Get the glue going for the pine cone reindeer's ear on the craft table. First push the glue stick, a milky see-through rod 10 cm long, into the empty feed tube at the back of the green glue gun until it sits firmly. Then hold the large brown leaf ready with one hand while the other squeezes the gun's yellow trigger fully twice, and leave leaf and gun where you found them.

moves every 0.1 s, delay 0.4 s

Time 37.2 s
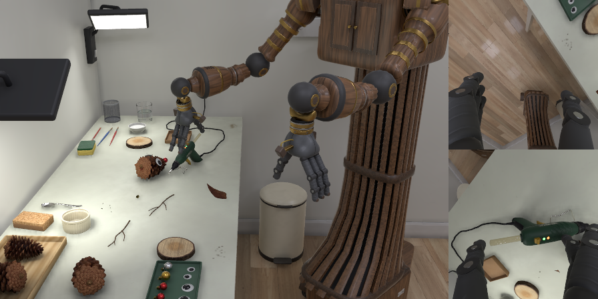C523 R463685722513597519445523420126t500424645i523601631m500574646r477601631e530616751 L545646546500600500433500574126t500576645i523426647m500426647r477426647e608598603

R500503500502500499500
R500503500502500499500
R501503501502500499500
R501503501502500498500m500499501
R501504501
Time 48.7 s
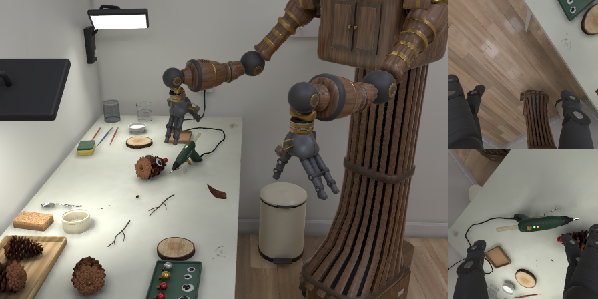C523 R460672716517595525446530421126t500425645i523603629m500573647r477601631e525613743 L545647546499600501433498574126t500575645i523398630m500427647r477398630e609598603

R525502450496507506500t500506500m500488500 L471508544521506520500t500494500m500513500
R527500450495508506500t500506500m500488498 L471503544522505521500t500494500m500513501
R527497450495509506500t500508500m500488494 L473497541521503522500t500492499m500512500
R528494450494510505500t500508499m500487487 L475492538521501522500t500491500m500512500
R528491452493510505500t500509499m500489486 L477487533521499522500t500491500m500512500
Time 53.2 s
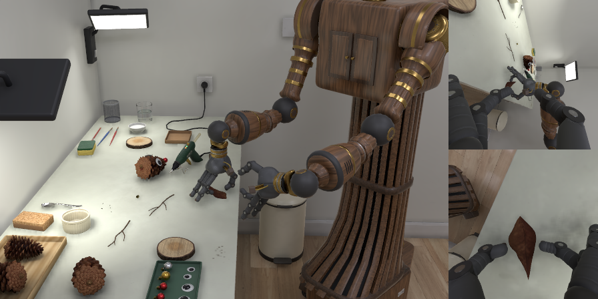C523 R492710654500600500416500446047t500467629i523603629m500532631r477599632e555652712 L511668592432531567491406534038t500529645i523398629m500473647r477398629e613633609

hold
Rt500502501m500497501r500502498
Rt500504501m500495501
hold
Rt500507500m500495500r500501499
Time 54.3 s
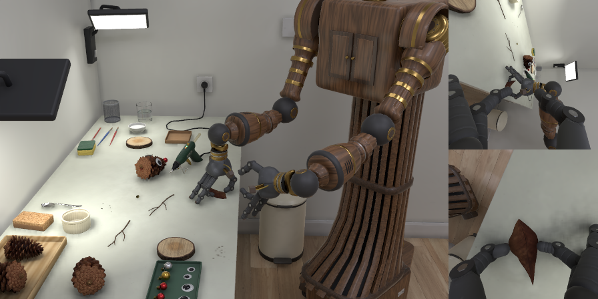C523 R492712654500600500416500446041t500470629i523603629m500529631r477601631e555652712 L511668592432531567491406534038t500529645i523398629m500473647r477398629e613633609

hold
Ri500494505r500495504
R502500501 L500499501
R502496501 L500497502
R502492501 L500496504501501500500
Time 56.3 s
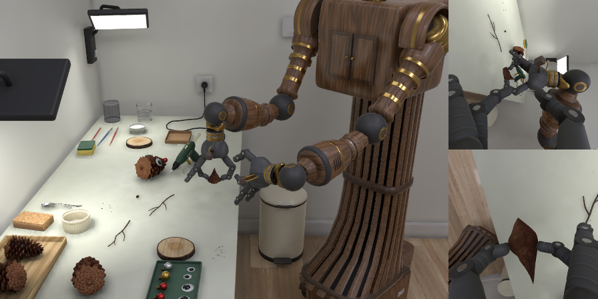C523 R488687636498600494402499519041t500470629i523592638m500528630r477592638e550644698 L507664607438523575493403524038t500529645i523398630m500473647r477398630e610634615

R500481482497523499500 L498502505
R500486488498516499500 L498503504t500499500
R500494495499508499500 L499501502
hold
R500500500
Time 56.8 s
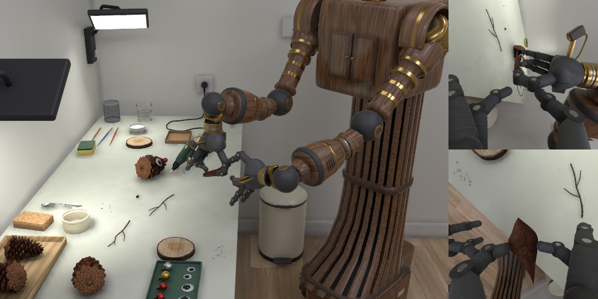C523 R487676622497599490429505571041t500470629i523592638m500528631r477592638e547636688 L504668612438523575493403524038t500529645i523398630m500473647r477398630e607633617

hold
hold
hold
R500499501500501500500 L497501505500498500500
L494502510500496501500
L491503515500495502500
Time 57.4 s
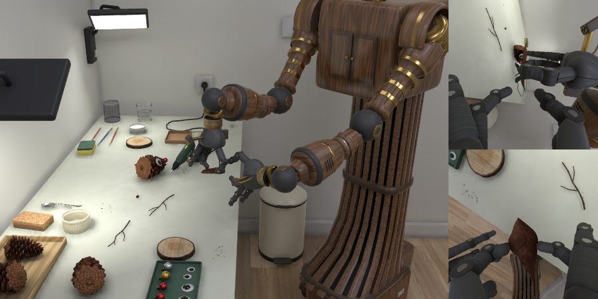C523 R487672619497599489440507580041t500470629i523592638m500528630r477592638e546633686 L503668613438523575493403524037t500528645i523398630m500473647r477398630e607633617

L488503517500495502500
R500500500 L487504517500496501500
L487504514
L489504512
L492502509
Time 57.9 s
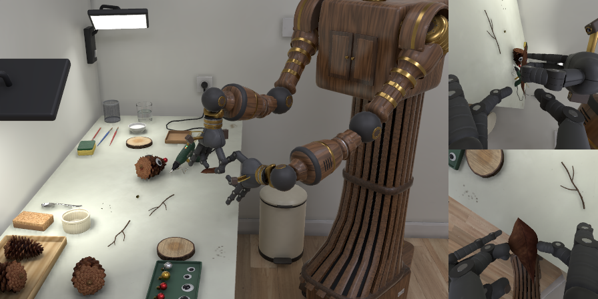C523 R487672619497599489441507581041t500470629i523592638m500528630r477592638e546634686 L501669616434522572493403524037t500528645i523398630m500473647r477398630e607636622

L496501505
hold
L500499500
hold
Lt500496500m500504500
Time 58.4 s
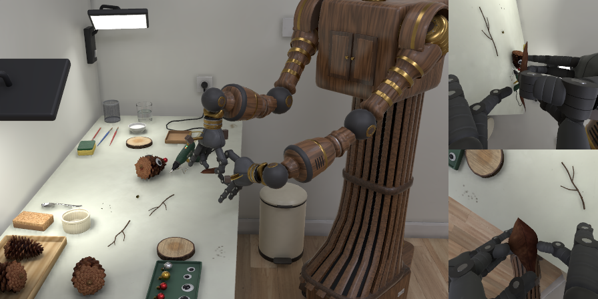C523 R487672619497599489441507580041t500470629i523592638m500528631r477592638e546634686 L494672624432522570493403523037t500528645i523398630m500473647r477398630e604635626

Lt500495500m500505500
Lt500495500m500505500
Lt500495500m500505500
Lt500495500m500505500
Lt500495500m500505500
Lt500495500m500505500
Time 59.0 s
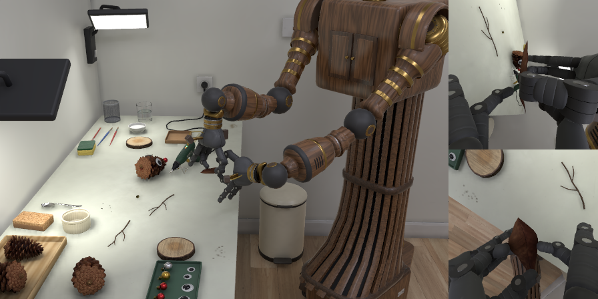C523 R487672619497599489441507580041t500470629i523592638m500528630r477592638e546634686 L494672624432522570493403523031t500525645i523398630m500477647r477398630e604635626

Lt500495500m500505500
Lt500495500m500505500
Lt500495500m500505500
Lt500495500m500505500
Lt500495500m500505500
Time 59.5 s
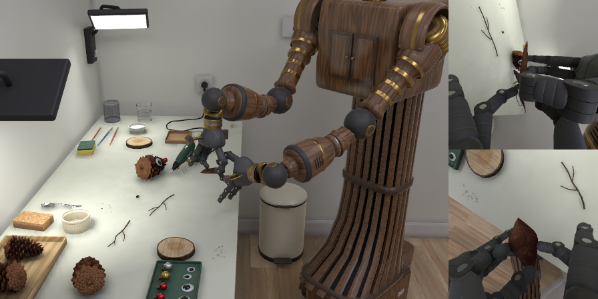C523 R487672619497599489441507580041t500470629i523592638m500528630r477592638e546634686 L494672624432522570493403523017t500519645i523398630m500484647r477398630e604635626

Lt500495500m500505500
Lt500495500m500506500
Lt500495500
Lt500499499m500503498
Lt500496498i500502502m500508496r500502502
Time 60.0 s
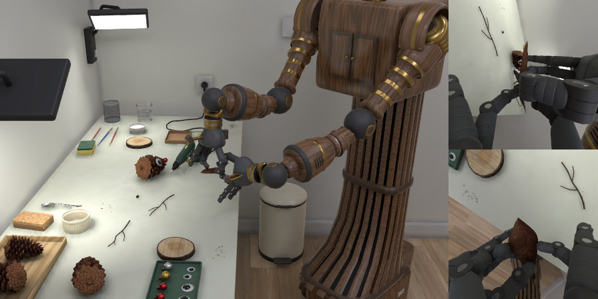C523 R487672619497599489441507580041t500470629i523592638m500528631r477592638e546634686 L494672624432522570493403523003t500512645i523398630m500491647r477398630e604635626

Li500506505m500509495r500506505
Lt500494498i500507506m500509496r500507506
Rt500503499m500496499 Li500507506r500507506
Rt500501500m500498500 Lt500495498i500506504r500506504
Rt500499500m500501500 Li500504503r500504503
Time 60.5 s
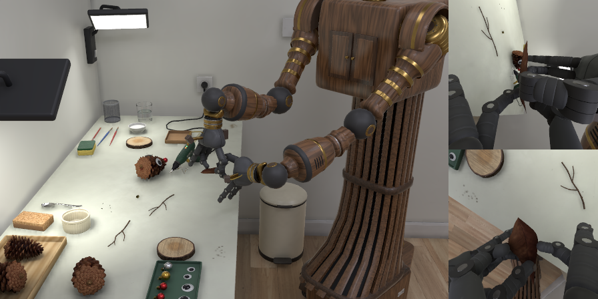C523 R487672619497599489441507580041t500470629i523592638m500528631r477592638e546634686 L494672624432522570493403523000t500509645i523399630m500494647r477399630e604635626

Rt500497500m500502500 Li500503502r500503502
Rt500496500m500504501 Li500504503r500504503
Rt500493505i500504497m500510509r500504497
Rt500489513i500506496m500516515r500506496
Rt500477515m500520513r500508493 Li500499499r500499499
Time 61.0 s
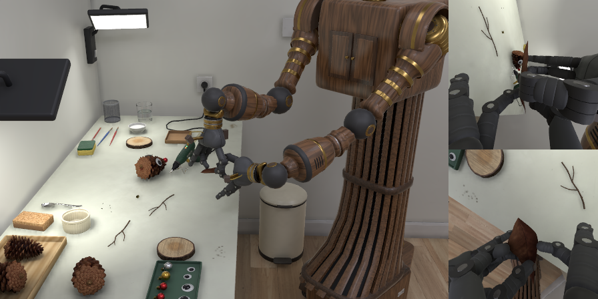C523 R487672619497599489441507581041t500470629i523592638m500529631r477592638e546634686 L494672624432522570493403523000t500509645i523408638m500494647r477408638e604635626

Rt500474510i500506495m500525507r500507494
Rt500478504i500506495r500507494
Ri500505496m500510500r500507494 Li500502501r500502501
Ri500503497r500504496
Li500503502r500503502
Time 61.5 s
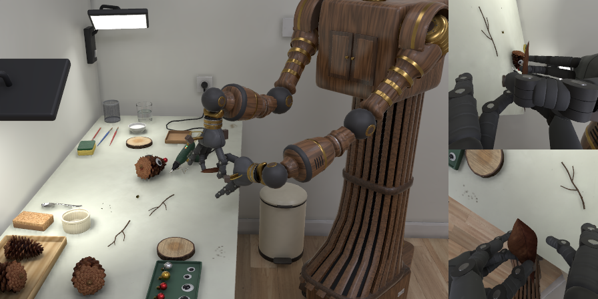C523 R487672619497599489441507580080t500452643i523596635m500550646r477596635e546634686 L494672624432522570493403523000t500509645i523411640m500494647r477411640e604635626

Ri500501499 Li500503502r500503502
hold
hold
R501498500i500503497
R501493501
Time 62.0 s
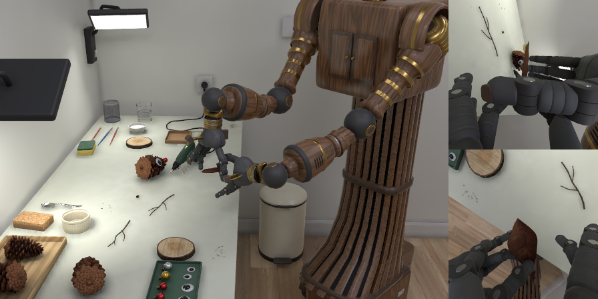C523 R487672619497599489441507580111t500435645i523600631m500564647r477602630e546634686 L494672624432522570493403523000t500509645i523412640m500494647r477412640e604635626

R500488503501500501500
R497484508502504502500i500503497
R493486515504509504500
R485504527507515509500
R479522537509520513500
R476529544510523516500
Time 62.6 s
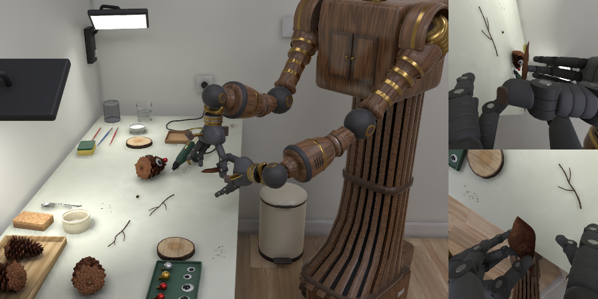C523 R487668620495599490442506581111t500435645i523600631m500564647r477602629e546633686 L494672624432522570493403523000t500509645i523414642m500494647r477414642e604635626

R476527548511524519500
R477524552511523522500
R479519555511522524500
R481514557511520526500
R483509557511518528500
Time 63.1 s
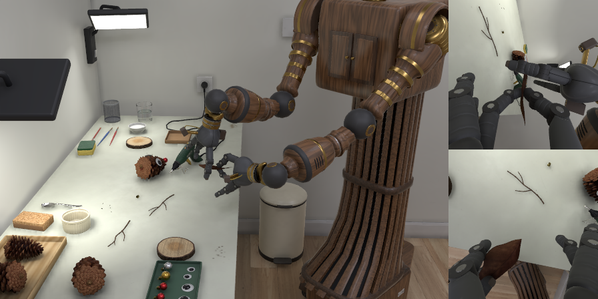C523 R476675639474596509474484595112t500435645i523600631m500564647r477603629e549639691 L494672624432522570493403523000t500508645i523414642m500494646r477414642e604635626

R486503556510515530500
R489497553510512531500
R494493549510508531500
R500493545510504529500
R510504539510501521500
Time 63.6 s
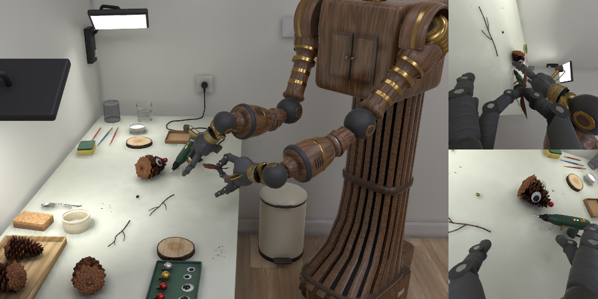C523 R465683666446575539519465592112t500435645i523600631m500564647r477603629e558649703 L494672624432522570493403523000t500508645i523414642m500494646r477414642e604635626

R518516533509500511500
R522525528508499503500
R523528524507499497500
R524528522506500495500
R523525520505501495500
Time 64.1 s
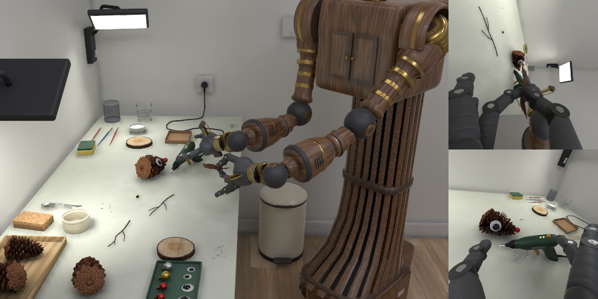C523 R463681692424532557548468582112t500435645i523600631m500564647r477603629e570657718 L494672624432522570493403523000t500508645i523414642m500494646r477414642e604635626

R517519515503501496500
R511512510502500497500
hold
R501501501 Lm500507497
R500500500
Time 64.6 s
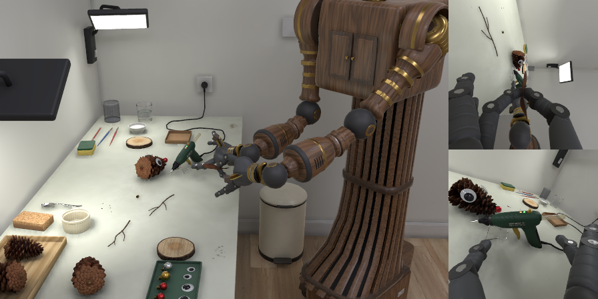C523 R477696707425527560546456577112t500435645i523600631m500564647r477603629e581659728 L494672624432522570493403523000t500508645i523414642m500494646r477414642e604635626

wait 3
Rt500498500i500499500m500502500r500496503
Rt500495501i500490507m500505500r500487510
Rt500494501i500481512m500507500r500478514
Rt500494501i500484510m500508500r500476514
Rt500494500i500491504
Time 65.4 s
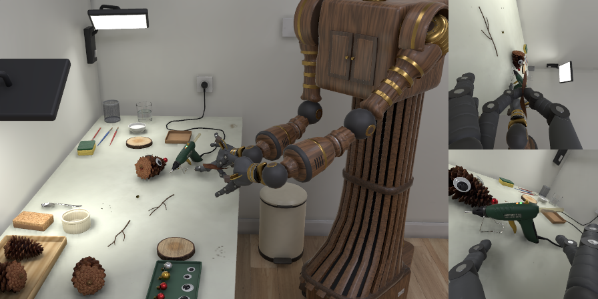C523 R479698708425527560545454577112t500435645i523600631m500564647r477603629e582660730 L494672624432522570493403523000t500508645i523414642m500494646r477414642e604635626

Ri500498500
Ri500502498
Ri500504497
Rt500504500i500496498m500495500r500495500
R500500501t500512500i500489498m500488500r500487500
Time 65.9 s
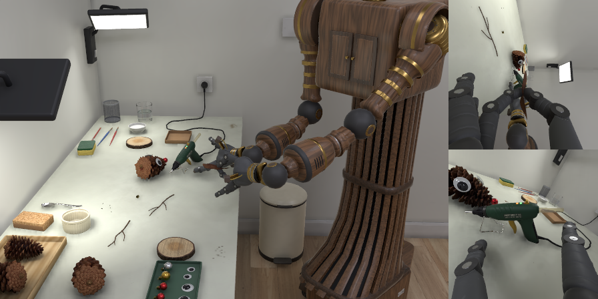C523 R479698708425527560545454577126t500425645i523575648m500574646r477576645e582660730 L494672624432522570493403523000t500508645i523414642m500494646r477414642e604635626

R498500502m500488500r500488500
R497501503t500509499i500494498m500489500r500488500
R496501503t500507499i500491499m500489500r500488500
R496501504t500507500i500490500m500489500r500488500
R496501504t500507500i500489500m500489500r500488500
R495502504t500507500i500490500m500496500r500495500
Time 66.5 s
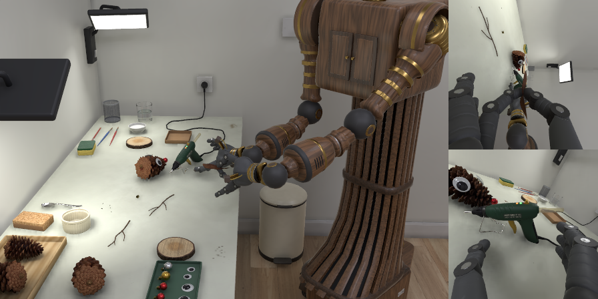C523 R478698709425527560545454577112t500434646i523563648m500563647r477563647e582660730 L494672624432522570493403523000t500508645i523414642m500494646r477414642e604635626

R495501504t500508500i500496500m500496500r500496500
R495501504t500509500i500496500m500496500
R495501504t500501500i500499500m500499500
R496501504t500508500i500493500m500494500r500493500
R496501504t500504500i500498500m500499500r500499500
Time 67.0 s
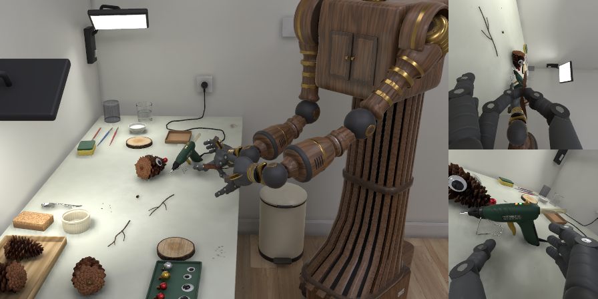C523 R476699711425528560545454577088t500443645i523549647m500549647r477547647e580660732 L494672624432522570493403523000t500508645i523414642m500494646r477414642e604635626

R495501504t500502500i500500499
R495501505t500509500i500496500m500496500r500497500
R495502505t500502500i500501500m500501500r500501500
R496502504t500501499m500501500
R496501504 Lt500494497
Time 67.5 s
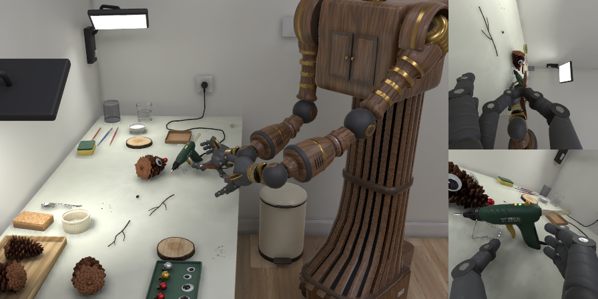C523 R473700713425528560545454577075t500451646i523544647m500544647r477543647e578660733 L494672624432522570493403523000t500508645i523414642m500494646r477414642e604635626

R495501504
R494502505t500499500r500501500
R493502506
R492503507
R491503508
